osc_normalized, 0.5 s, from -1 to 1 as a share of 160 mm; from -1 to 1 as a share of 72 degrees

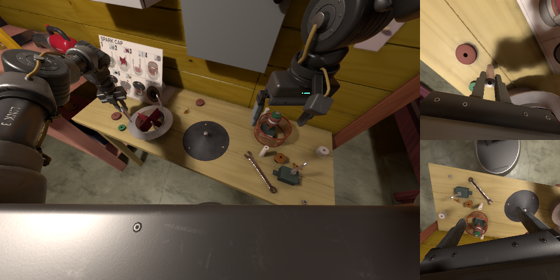R 347 -171 345, 0 0 -100, 0 100 0, 110. L 653 469 69, 0 0 -100, 26 -96 0, 20. Base. Camera 119 0 621, 53 0 -85, 0 -100 0

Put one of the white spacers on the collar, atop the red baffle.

[0.000, 0.000, 0.000, 0.000, 0.000, 0.000, -1.00, -0.001, -0.005, 0.343, 0.000, 0.000, 0.000, 0.69, 0.000, 0.000, 0.000]
